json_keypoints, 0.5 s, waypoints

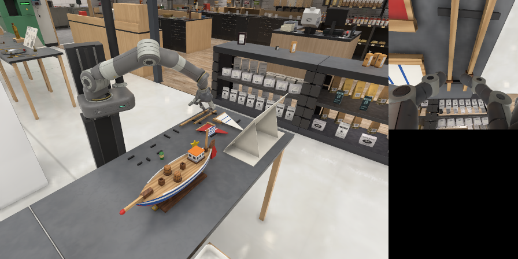R 233 641 71, -17 31 -94, -95 -31 7, 24, tips 0 -25 176, 30 125 157, 0 22 178, -30 125 157. Base. Camera 1353 -191 776, -71 46 -53, 54 84 1
{"arm": {"points": [253.5, 603.5, 182.8, 253.5, 647.5, 69.0, 212.1, 633.9, 72.1], "thumb": [0.0, -24.6, 175.9], "index": [30.3, 124.6, 157.1], "middle": [0.0, 22.3, 178.3], "ring": [-30.3, 124.5, 156.9]}, "base": [0.0, 0.0, 0.000]}

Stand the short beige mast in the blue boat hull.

{"arm": {"points": [256.4, 602.2, 137.2, 256.3, 646.2, 23.5, 215.2, 632.7, 26.6], "thumb": [0.0, -24.3, 175.8], "index": [30.3, 124.5, 157.2], "middle": [0.0, 22.4, 178.2], "ring": [-30.3, 124.5, 157.8]}, "base": [-0.2, 0.0, 0.000]}
